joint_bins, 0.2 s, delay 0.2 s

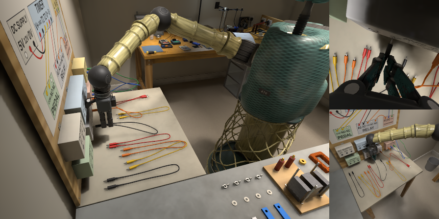R joints 118 40 46 75 -63 -72 49, 897 -394 93, 3 -2 -100, -44 -90 0, 10. Torso joints 573. Base. Camera 1171 255 676, -56 -57 -61, -73 69 3

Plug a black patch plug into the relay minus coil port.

128 128 128 128 128 128 128 12 128 128 128 128
